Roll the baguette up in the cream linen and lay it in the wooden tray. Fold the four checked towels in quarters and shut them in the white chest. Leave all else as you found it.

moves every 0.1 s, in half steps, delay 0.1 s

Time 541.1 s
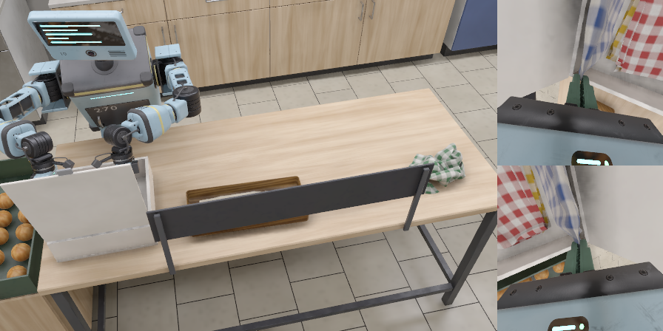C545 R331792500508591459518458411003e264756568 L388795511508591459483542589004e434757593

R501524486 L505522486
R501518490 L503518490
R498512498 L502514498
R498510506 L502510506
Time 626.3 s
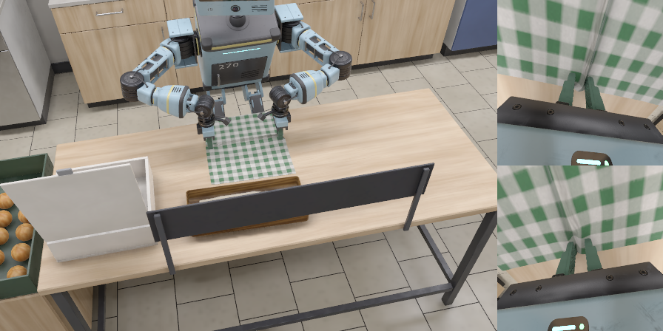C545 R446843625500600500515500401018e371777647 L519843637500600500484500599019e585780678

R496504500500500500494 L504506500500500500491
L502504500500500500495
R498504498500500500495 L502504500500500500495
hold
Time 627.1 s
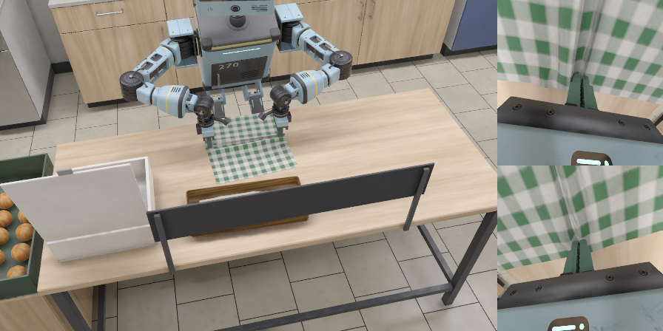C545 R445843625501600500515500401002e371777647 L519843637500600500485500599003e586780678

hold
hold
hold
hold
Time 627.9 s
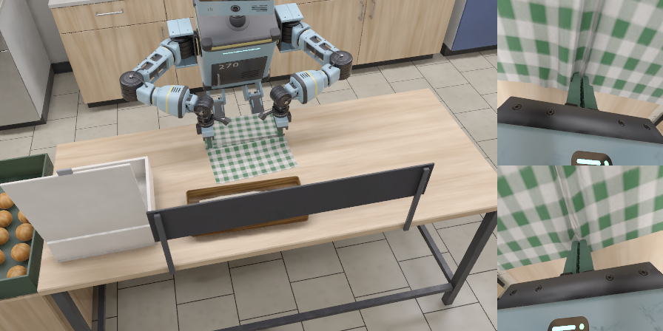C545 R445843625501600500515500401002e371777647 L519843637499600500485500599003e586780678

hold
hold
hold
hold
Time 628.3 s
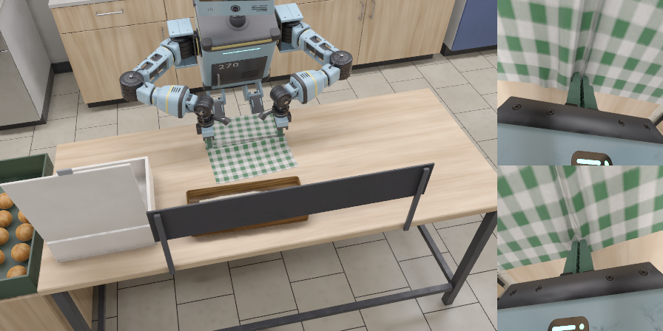C545 R445843625501600500515500401002e371777647 L519843637499600500485500599003e586780678

hold
R498498500 L502500500
R498492498 L502494500
R500484498500498502500 L502484498
R502476498 L502474498500498500500
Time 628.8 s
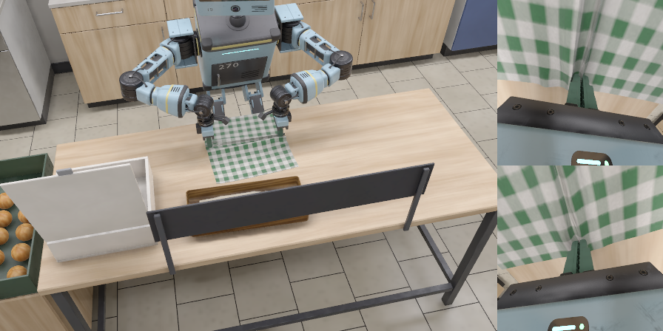C545 R445842625500600500516500401002e370777647 L519842637500600500485500599003e586780678

R502468498 L502468500e500478498
R502466498 L500468500e502476500
R502462496498500500500 L500462498498500498500
R504456492494498498500 L500456494494498498500
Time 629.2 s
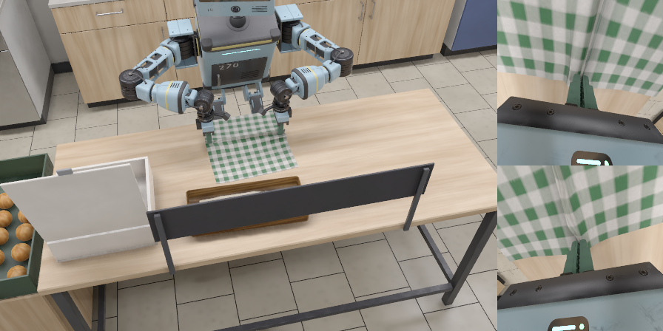C545 R446835624500600499516499401002e371774647 L520835637500600500484500599003e586776678

R502450492494498498500 L502450494492498498500
R503442490494498500500e500466502 L504444492492498498500
R505438486492498500500 L505438490494498500500
R507436484492498500500 L505434488494498500500
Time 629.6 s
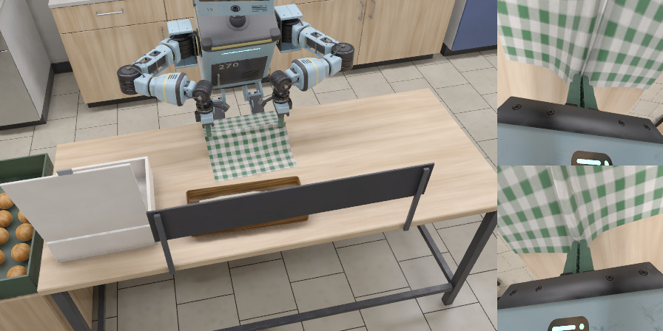C545 R446823622501600494518494402002e371769647 L520824635501600494482506598003e587770679

R505434482494498500500 L505434486492498498500
R505434480492498500500 L505434486492500498500
R505436480492498498500e502486500 L505438486494500498500e496464504
R507440480492500500500e508472500 L505440484494498498500e496466504
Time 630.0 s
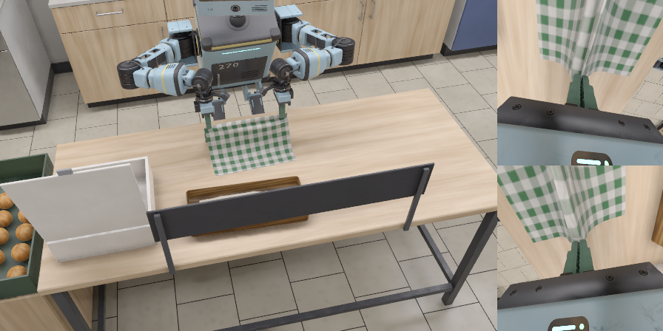C545 R448809618502599489519489402002e372763647 L521809632502599489482511598003e586764679

R507444478492500500500e510466501 L507444480492498498500e496466506
R509444474490500499500e512470501 L509444476488500497500e496470504
R510444470488500497500e512476499 L512444473488500497500e494474504
R512444467488500497500e514476499 L512444469490500497500e492476502
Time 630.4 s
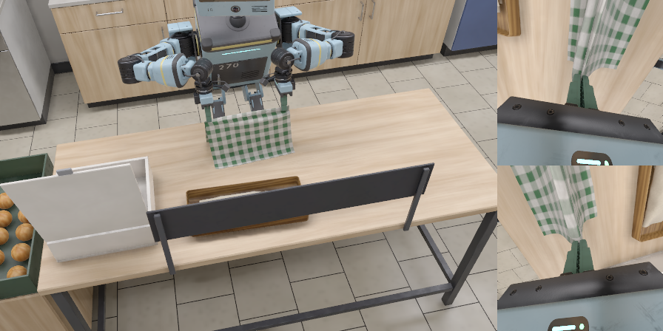C545 R450797613503598482519482403002e374757647 L523797628504598482481518596003e585756680

R512446465488500497500e518476497 L512446465488500497500e490476501
R514448463488500497500e520478497 L514450463488500497500e492478502
R514454463488500499500e520480497 L514452461488500497500e490480499
R512458461488500499500 L514458459490500497500e490484499
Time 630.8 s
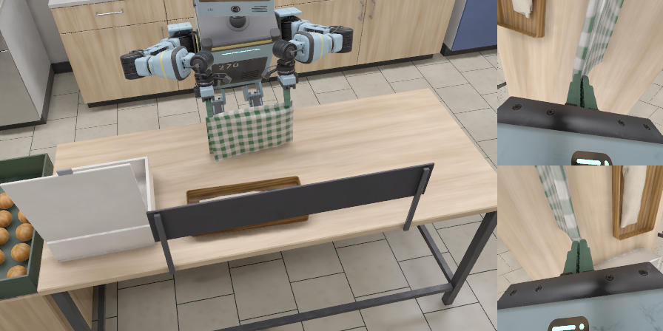C545 R452785605505596474518474405002e378752646 L526785620505596474482526595003e583751680

R510468460488500497500 L512468459490500497500e488486497
R508478460488500497500 L510478460488500497500
R508486460490500499500 L510486460490500499500
R508490458494500500500 L508492460494500500500
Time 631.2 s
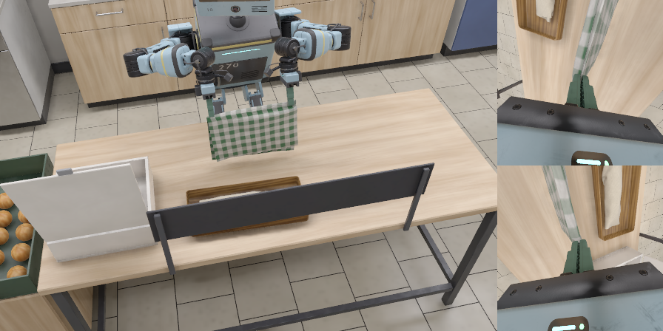C545 R455779597506594467518466408002e382749646 L528779611507594467482534592003e581748680

R508494454496500498500 L508494456496500500500
R508496454496500498500 L508496454496500498500
R509496452494500500500 L511496453496500498500
R509494452 L511496453496500500500
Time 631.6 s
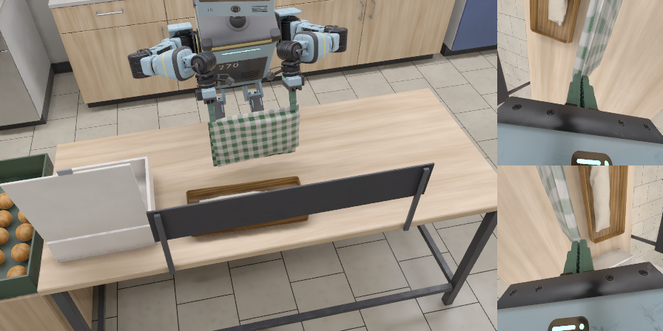C545 R457777587507593464518463409002e387749644 L530777602507593464483537591003e577748677

R508496454496500500500 L510496456494500500500
R508496458494500500500e522496495 L510496458
R506496464494500500500e518494497 L506496464496500498500
R504496470494500500500e516494497 L506496470494500498500
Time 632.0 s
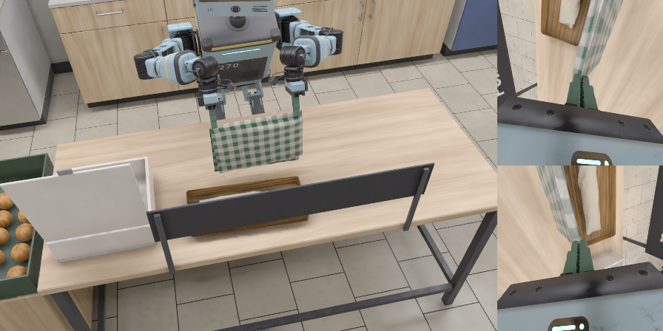C545 R459777578507592461518461410002e393749642 L532777592507592462482539590003e572749674

R503498476 L505496478
R503498484496500498500 L505500484496500500500
hold
hold
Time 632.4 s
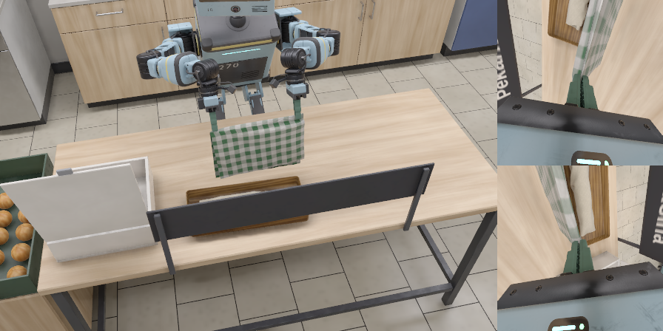C545 R459776573508591459518458411002e395748641 L533776588508591459483542589003e569749673

hold
hold
hold
hold
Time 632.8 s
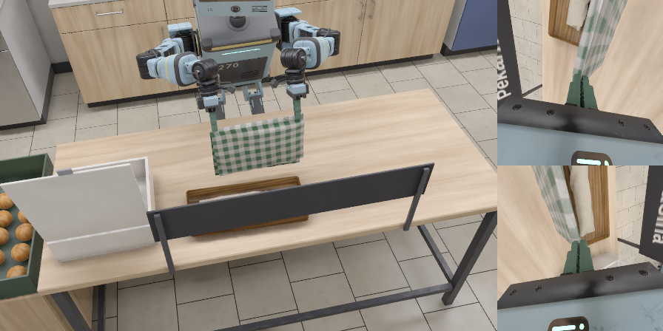C545 R459776573508591459517458411002e395749641 L533776588508591459483542589003e569749673

hold
hold
hold
hold
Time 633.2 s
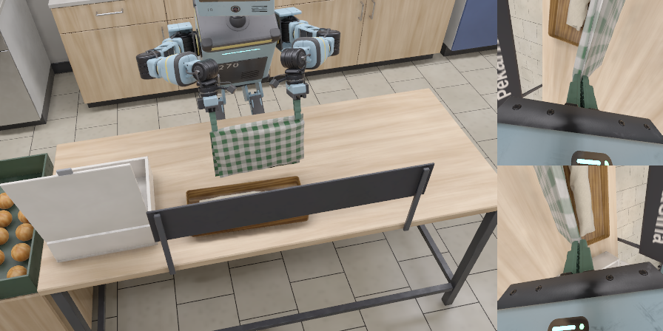C545 R459776573508591459517458411002e395749641 L533776588508591459483542589003e569749673

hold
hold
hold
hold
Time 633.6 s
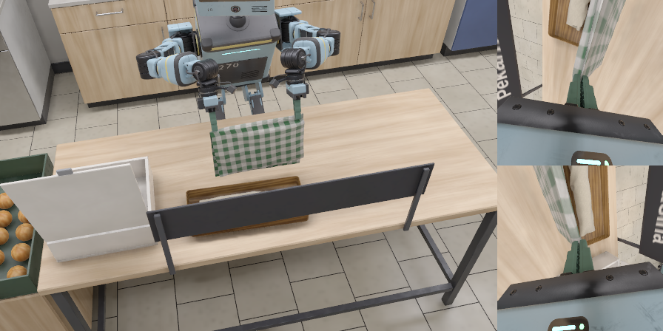C545 R459776573508591459517458411002e395749641 L533776588508591459483542589003e569749673

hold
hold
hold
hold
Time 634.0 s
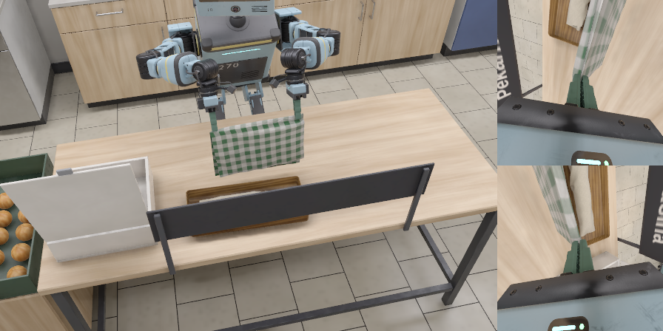C545 R459776573508591459517458411002e395749641 L533776588508591459483542589003e569749673

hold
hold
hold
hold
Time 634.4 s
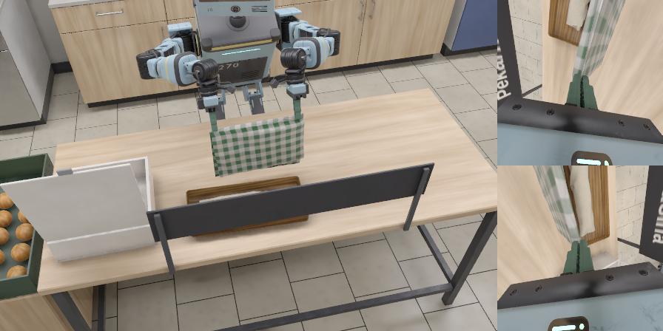C545 R459776573508591459517458411002e395749641 L533776588508591459483542589003e569749673

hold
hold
R500512498 L502512498
R500524496 L502524496e506508500
R500534496 L502534496e508510500
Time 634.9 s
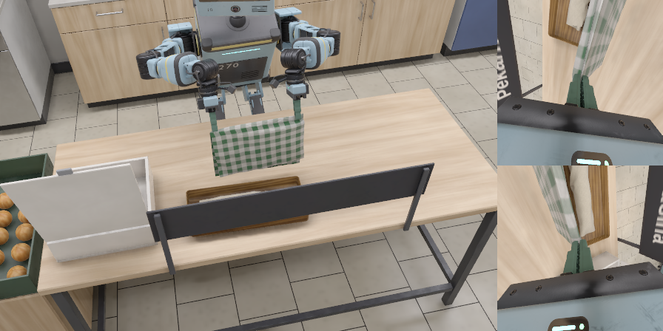C545 R459777573509591459517458411002e395749641 L533777588508591459483542589003e570750673

R500534498 L500534498
R500528504 L500528506
R497516512 L499516514
R495510524 L497510524
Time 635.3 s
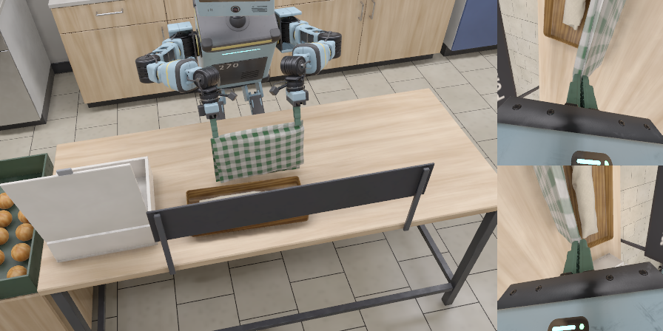C545 R459784573508591459517458411002e393752641 L533784588508591459483542589003e572752673

R492510534 L492508532
R492510538 L492510536
R492512536 L494512536
R494514536502500502500 L494514538
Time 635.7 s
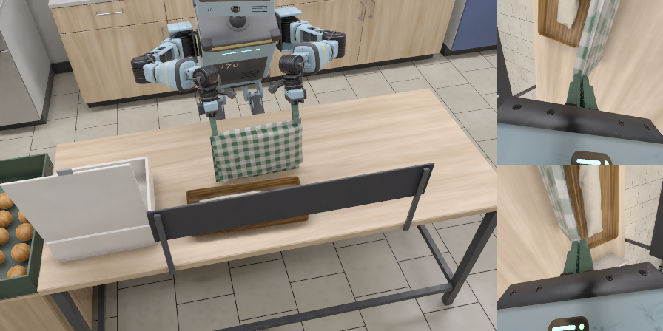C545 R458786579509590458517457411002e388754642 L531786594508591458483542589003e576753675

R494516538 L494516538502498500500
R492520540 L492520538e517500511
R490522540502500500500e473500511 L492522540502500500500
R492524540 L492522542
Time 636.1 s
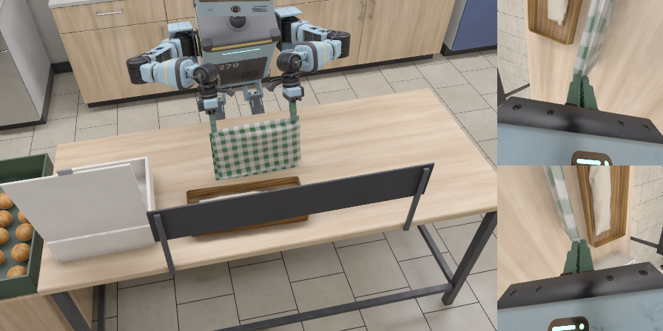C545 R457789586508591459518458411002e383755643 L530789601508591459482542589003e581754678

R494526542502500500500 L492526542502500500500
R492532544 L492532542504500500500
R492534546504500500500 L492534544
R490540545 L492540546502500500500
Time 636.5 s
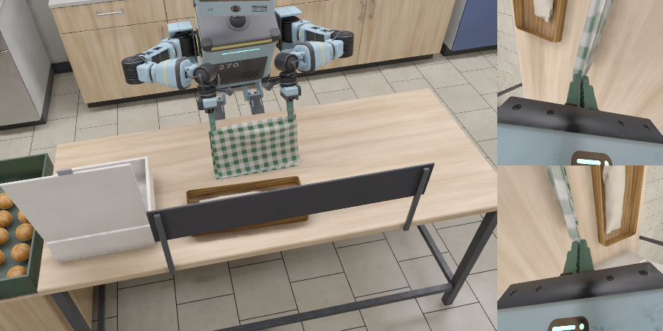C545 R455795597508591460518459411002e378757645 L528796611508591460482541590003e585756680

R492544546504500502500 L491544548504500500500
R492546546 L492546546
R492548546 L492548546
R490548545502500500500 L492546544502500500500e512516507
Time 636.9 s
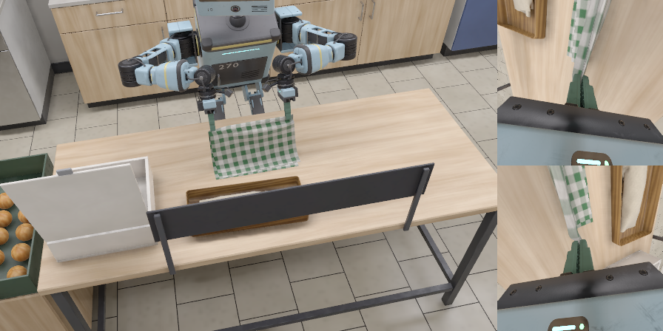C545 R453805607507592462518461410002e373761647 L526805621507592462482539590003e589760682

R492544544504500500500e484512507 L490544542504500500500e510510503
R492542540 L492542540
R494542538502500500500 L494542538502500500500
R492544536 L494542536502500500500
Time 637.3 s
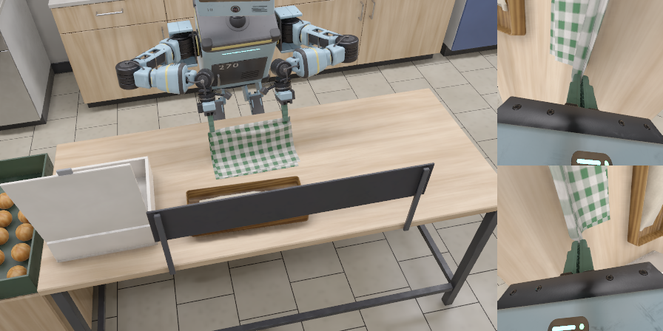C545 R451814616507593463518462409002e370764648 L524815630507593463482537591003e591764683

R492542534502500502500 L492542536
R492540534504500502500 L492540534502500500500
R494540534 L494540532504500500500
R494538532502500500500 L494538532
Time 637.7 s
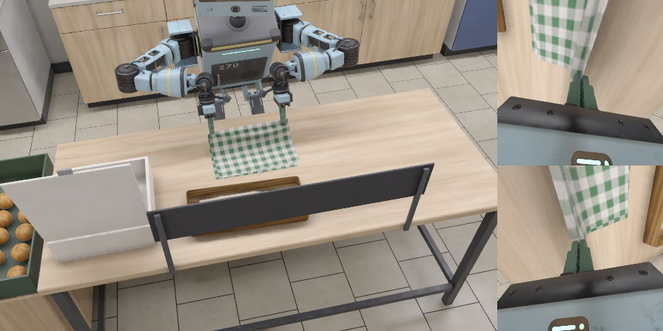C545 R449824624507593465518464408002e368769649 L523824638507593464482536591003e593768684

R494536532502500500500 L494534532
R494530528502500500500 L494530528502500500500
R495526526502500500500e498506502 L495528526
R495524526 L495526526
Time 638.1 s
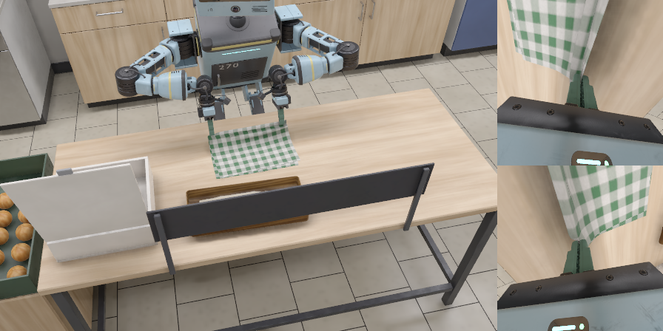C545 R448831630507594466518465408002e367773649 L522831645507594466482535592003e593773684

R495522524 L495520524
R495522524 L495520526
R495520526 L495520524e498506498
R495516522 L497516522
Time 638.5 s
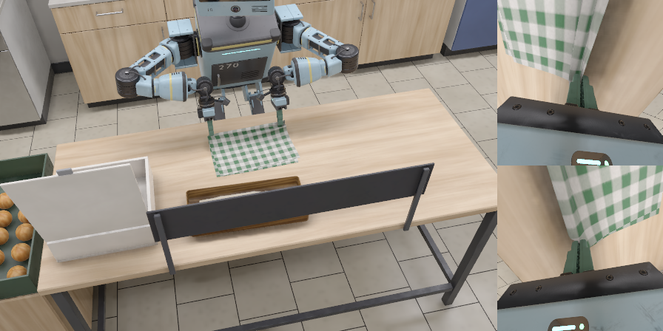C545 R447837636507594466518466408002e366775650 L520836650507594466482535592003e593776684

R495514520 L497514518
R497510514 L497510514
R499506510 L498506508
R500504504 L500504504
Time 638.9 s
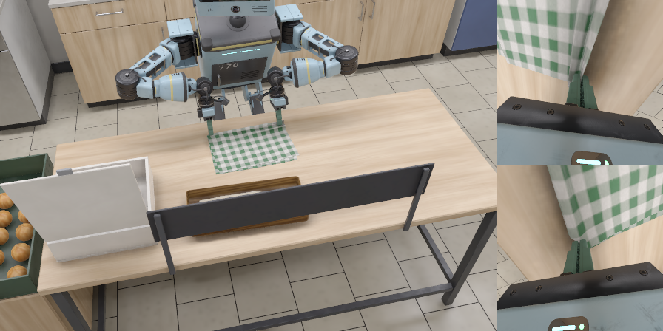C545 R446840640507594466518466408002e366777650 L520840654507594466482535592003e593777683

hold
hold
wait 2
R500498500500500500518 L500500500500500500517
hold
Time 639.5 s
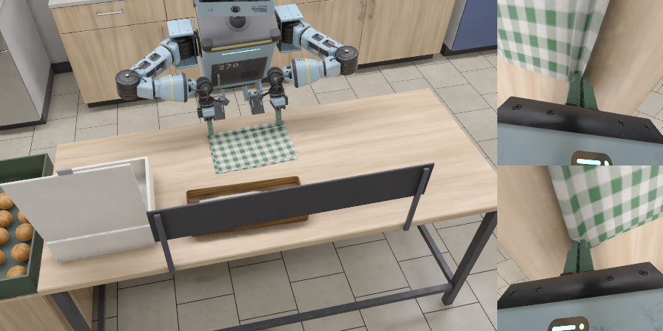C545 R446840641507594466518466408002e366777650 L520840655507594466482534592003e593778683

hold
hold
R500500500500500500520 L500498500500500500520
hold
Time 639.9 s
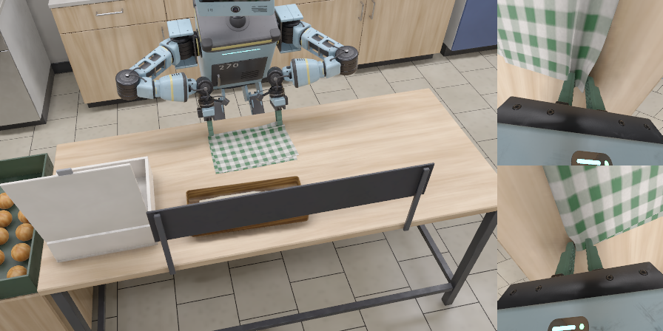C545 R446840641507594466518466408020e366777650 L520840655507594466482534592020e593778683

R500498500500500500526 L500498502500500500526
R500496500 L500496502
R500492500502498502500 L498492500502498502500
R502486498506492504500 L498486502506492504500
